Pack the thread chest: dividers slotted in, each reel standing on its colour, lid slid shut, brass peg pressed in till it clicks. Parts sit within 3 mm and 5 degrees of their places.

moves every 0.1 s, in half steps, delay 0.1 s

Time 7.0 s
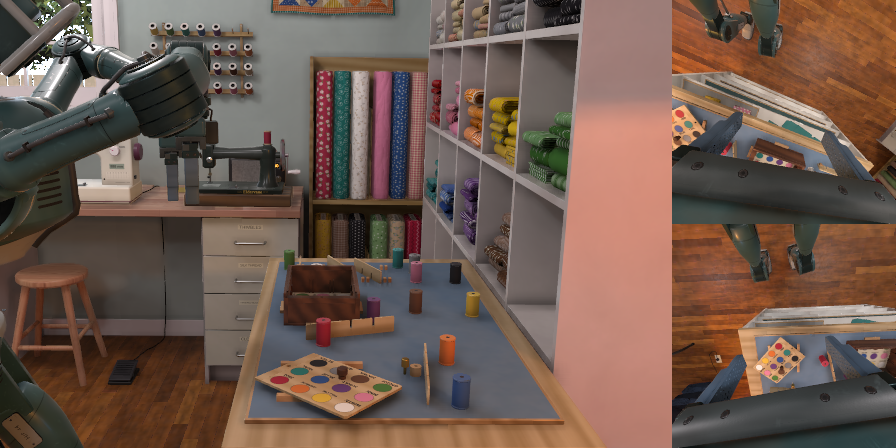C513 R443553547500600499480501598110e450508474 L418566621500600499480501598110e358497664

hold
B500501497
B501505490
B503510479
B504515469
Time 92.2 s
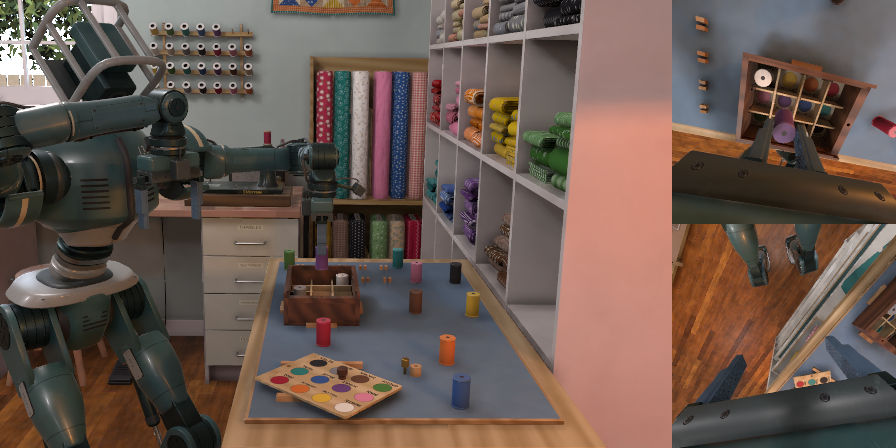C513 R424574588499600500566501575110e369527538 L494604651500600500500500400029e480560725

L500532500
L502546501
L502552501
L500554500
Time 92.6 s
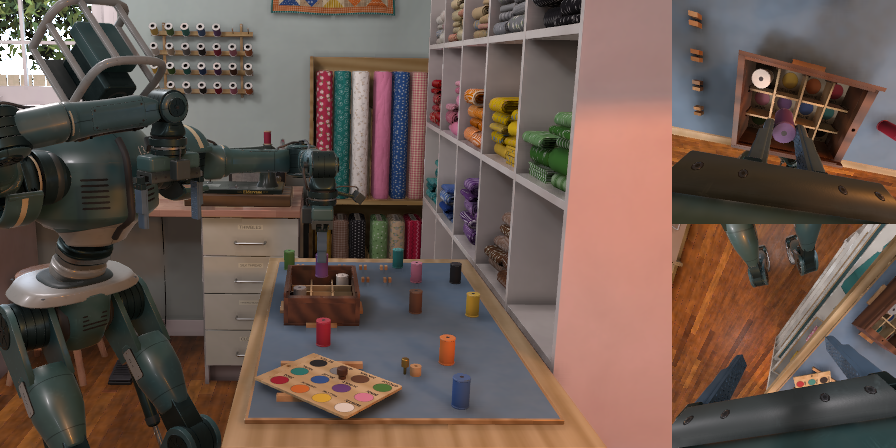C513 R424573588499600500566501575110e369527538 L494609651500600500501500400029e480561725

L500552500
L500542500
L500534500
L500522500
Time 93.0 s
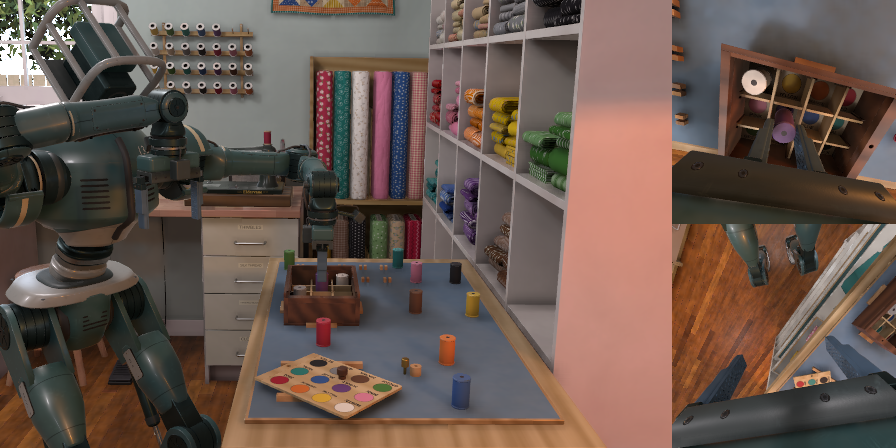C513 R424573588499600500566501575110e369527538 L494620651500600500501500400029e479563725

L500516500
L500508500
L498504499
hold
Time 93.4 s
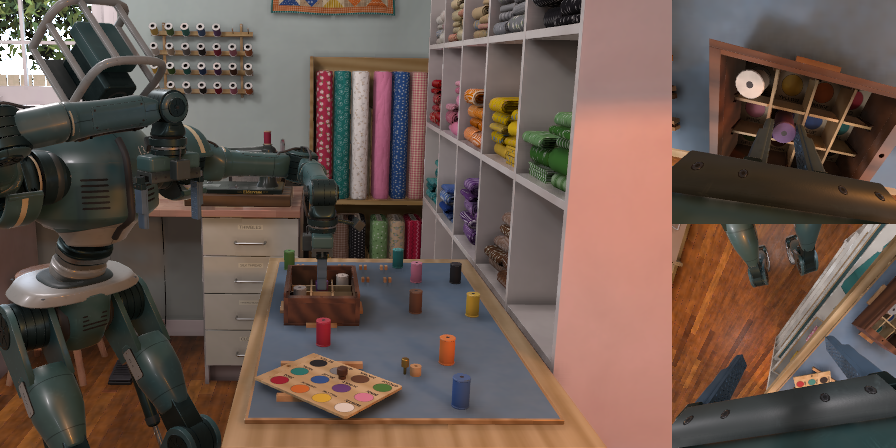C513 R424573588499600500566501575110e369527538 L494624651500600500501500400029e479564725

hold
L500502500
hold
L500502500500500500515
hold
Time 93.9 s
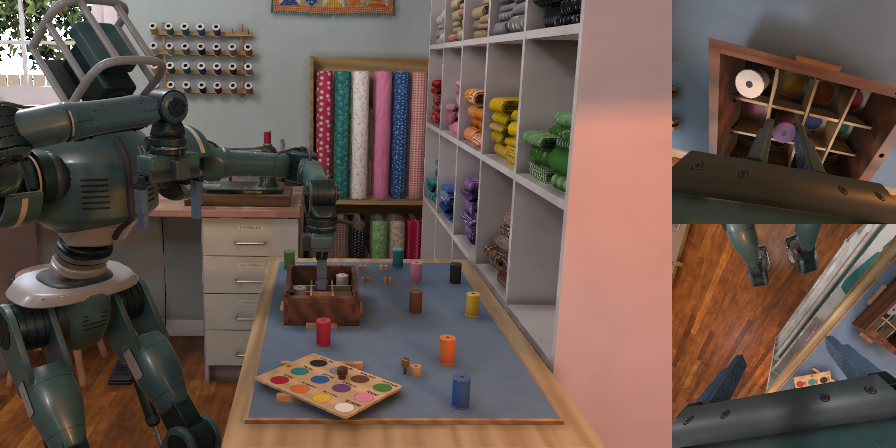C513 R424573588499600500566501575110e369527538 L494624651500600500501500400029e479564725

hold
hold
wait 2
L500486500
L501470498
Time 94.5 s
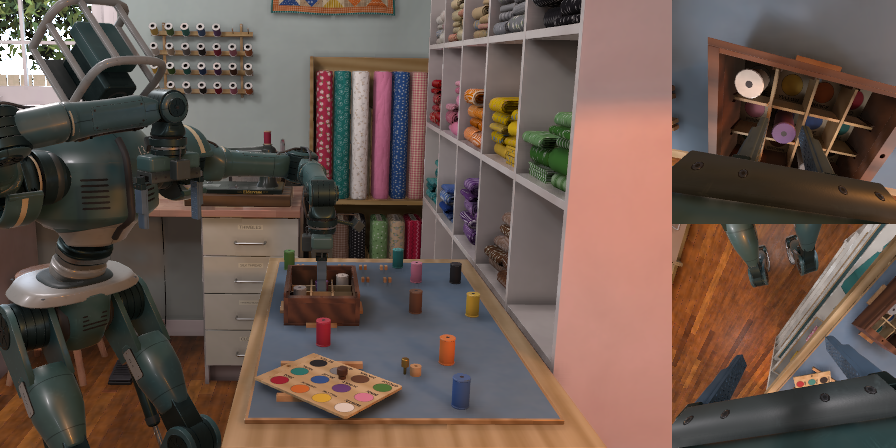C513 R424573588499600500566501575110e369527538 L494624651500600500501500400044e479564725

L501456498
L505452498
L533458494
L568468486500502500500
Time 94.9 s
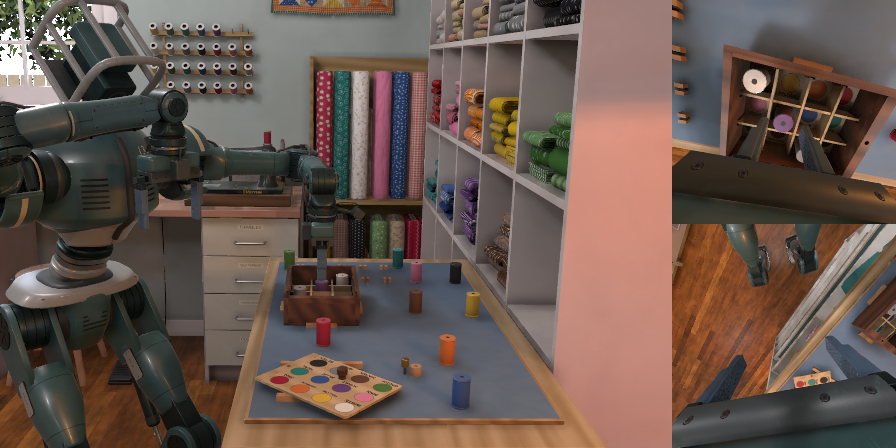C513 R424573588499600500566501575110e369527538 L494616651500600500501500400044e480563725

L589482482500504500500e520496461
L600492482500504500500e524492451
L604498482500504500500e522500446
L607500480498506499500e523502436
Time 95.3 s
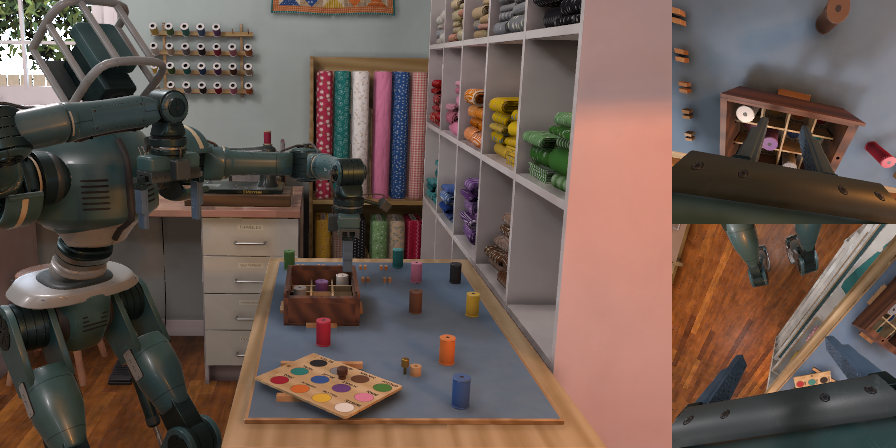C513 R424574588499600500566501575110e369528538 L511612647499600500499500400044e483562717

L605504480
L603506481501504498500
L594508482501504498500
L579512484501504498500
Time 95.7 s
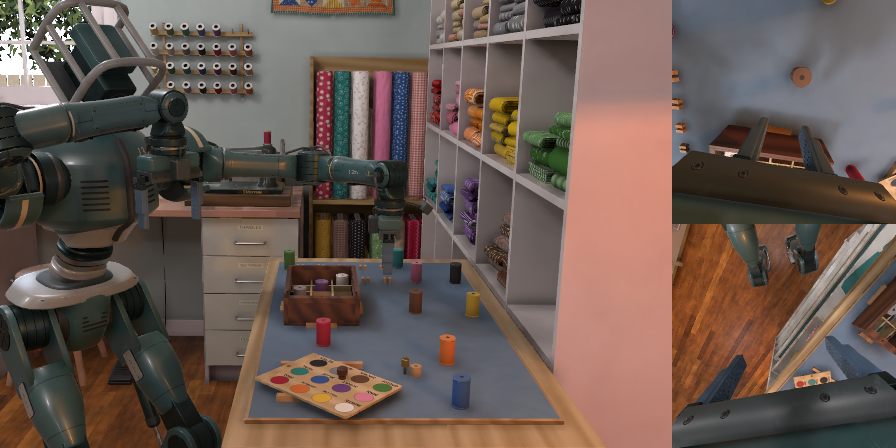C513 R424574588499600500566501575110e369528538 L534612642499600500495500400044e488562702

L558514489
L540514492
L520510497
L507504499
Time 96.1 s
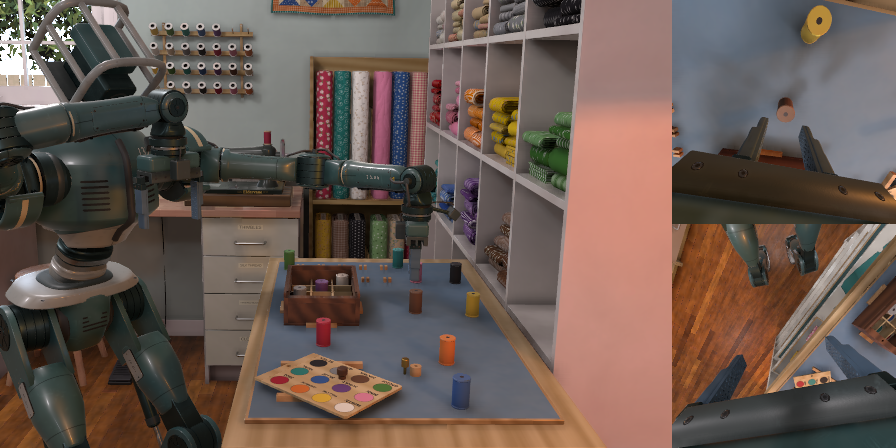C513 R424573588499600500566501575110e369528538 L547614639499600500494500400044e489562688

hold
hold
L500520500499502497500
L501540498
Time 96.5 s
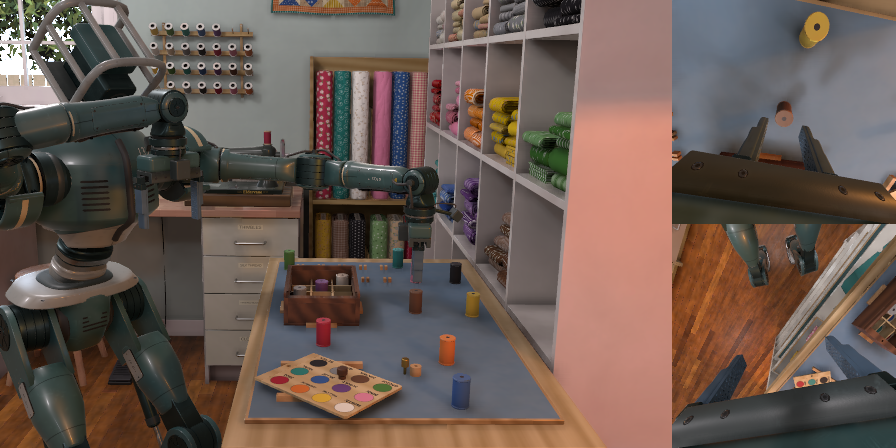C513 R424573588499600500566501575110e369528538 L548615639500600500493500400044e489562687

L500544500
L500536500
L500526500
L500520500
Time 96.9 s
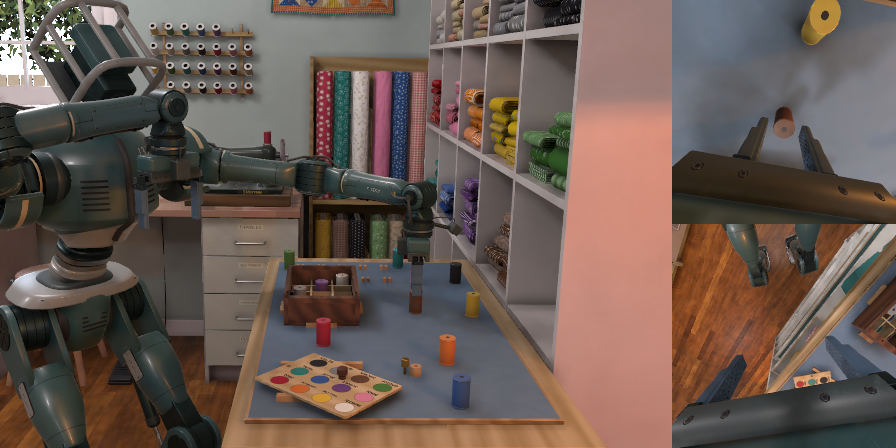C513 R424573588499600500566501575110e369528538 L548623639501600499493499400044e489566688

hold
hold
hold
L500500500500500500460
L500500500500500500460
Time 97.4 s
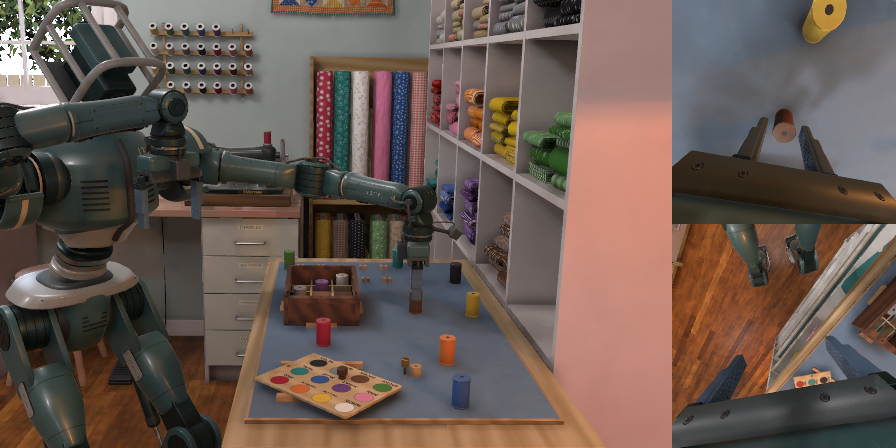C513 R424573588499600500566501575110e369528538 L548625639501600499493499400044e489567687

L500500500500500500460
L501500498500500500465
hold
L500500500
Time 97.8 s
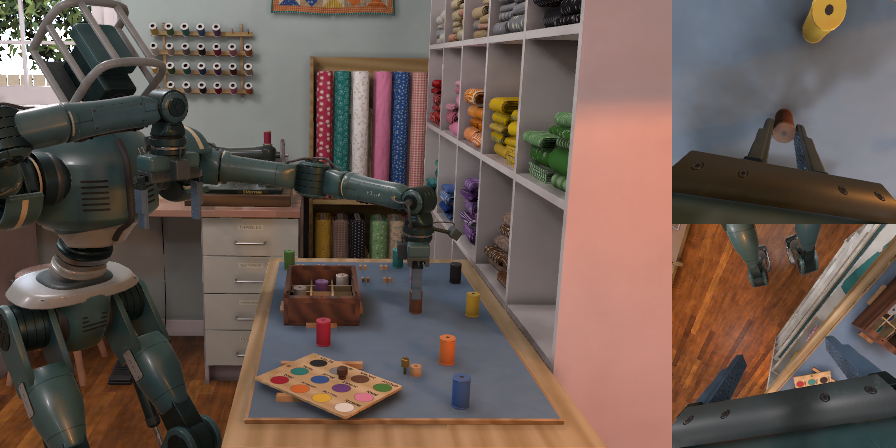C513 R424573588499600500566501575110e369528538 L548625639501600499493499400029e489567687

hold
hold
L500478500
L497456501
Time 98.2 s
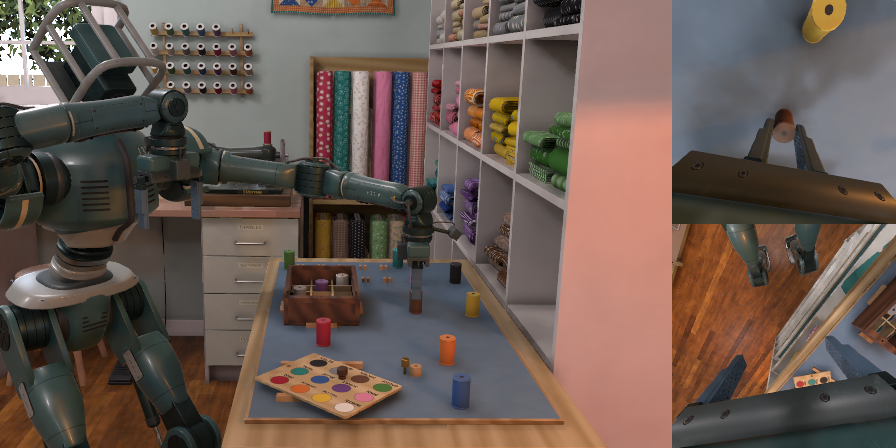C513 R424573588499600500566501575110e369528538 L548625639500600499493499400029e489567687

L488436504
L473428504
L448432507500498500500
L426442511500496500500
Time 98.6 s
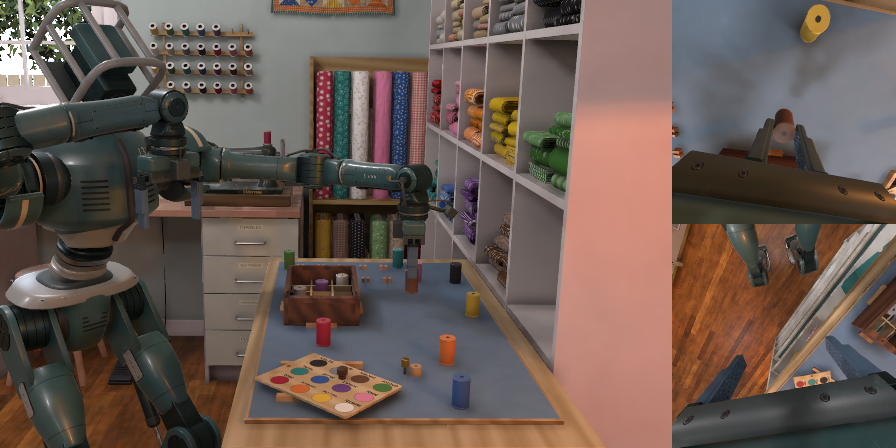C513 R424574588499600500566501575110e369528538 L544611640501600499493499400029e489562692

L412456514
L406466514501496503500
L402478514
L402486514499496502500
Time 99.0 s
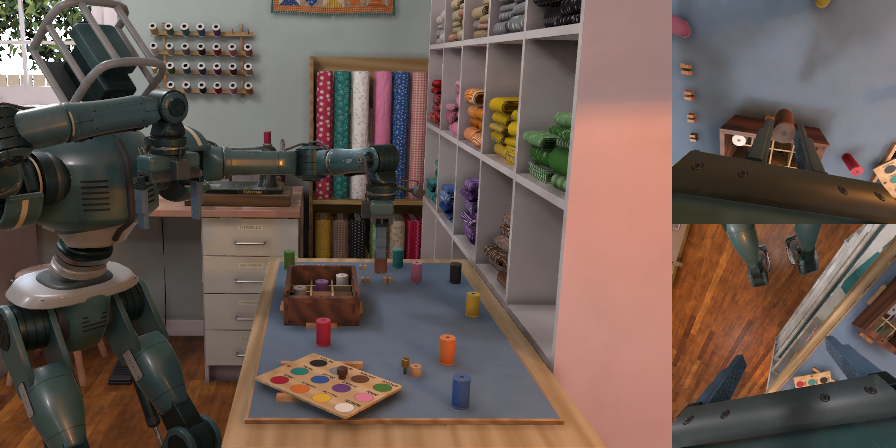C513 R424573588499600500566501575110e369528538 L525602643502600500496500400029e487560707

L399490515499496502500
L397494515
L397500515501498503500
L402504514501496503500
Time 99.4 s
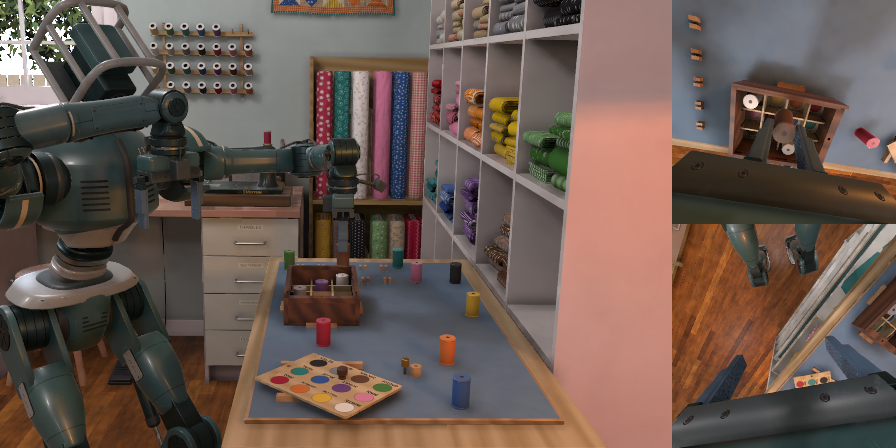C513 R424573588499600500566501575110e369528538 L503600647502600500497500400029e483560718

L410508514
L422512512499498502500
L443514507499498502500
L462514504
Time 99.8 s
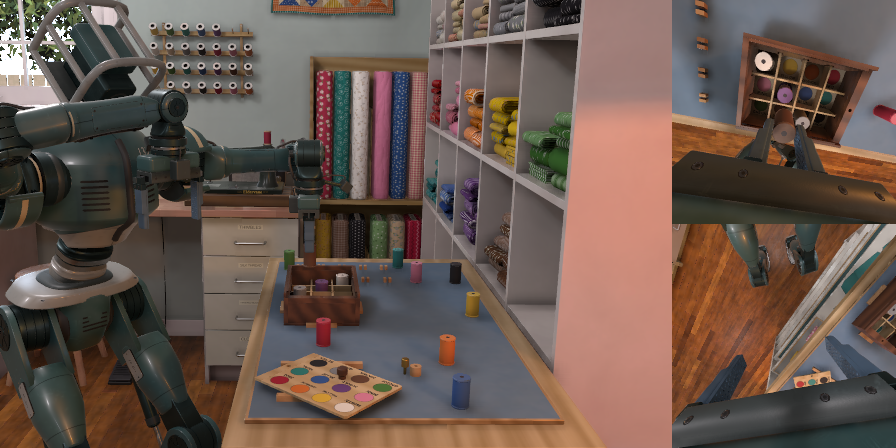C513 R424573588499600500566501575110e369528538 L485602650501600500500500400029e480560725

L481508503
hold
L500500500
hold
L501502498
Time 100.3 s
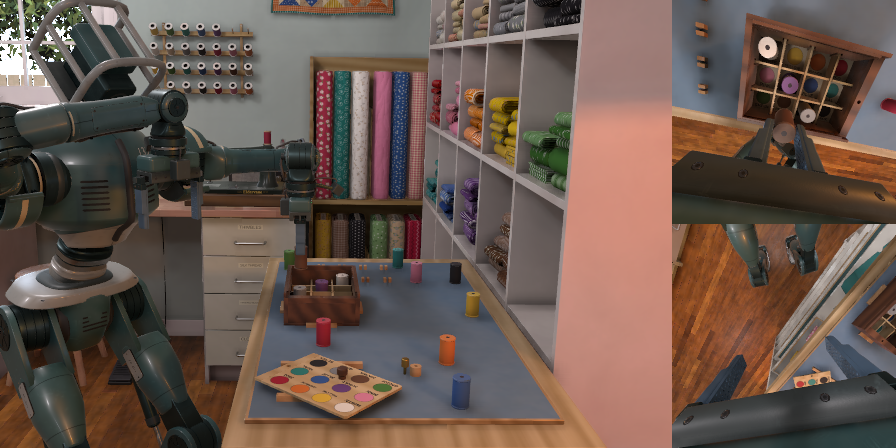C513 R424573588499600500566501575110e369528538 L482604651500600500500500400029e479560726

L500516500e500496500
L500532500502498501500
L500544500
L500552500500500500500
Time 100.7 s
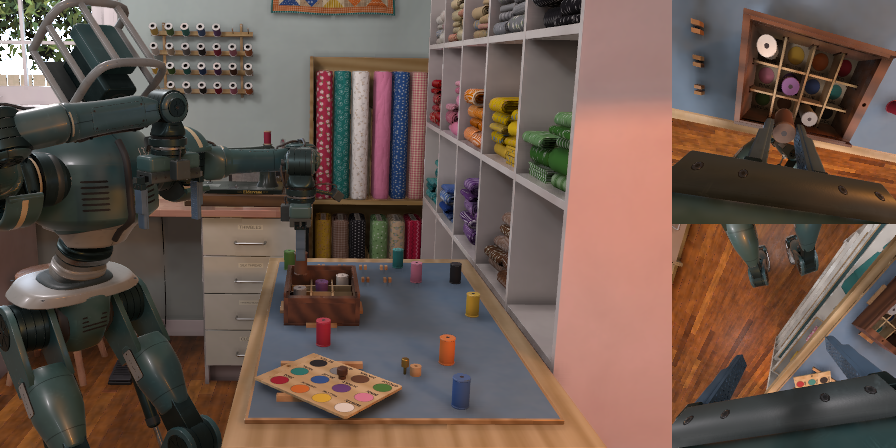C513 R424574588499600500566501575110e369528538 L482608651500600500501500400029e479560726

L500554500
L499550502
L500542500
L500534500
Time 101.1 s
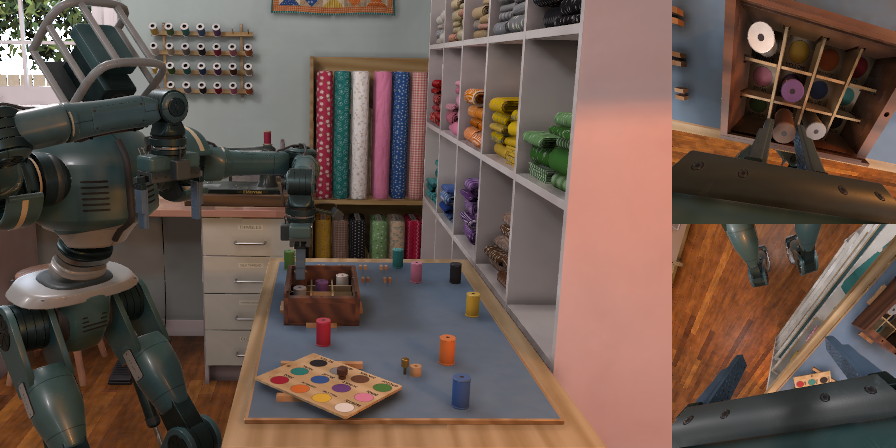C513 R424573588499600500566501575110e369528538 L482619651500600500501500400029e479563727

L500524500
L500514500
L500508500
L500504500
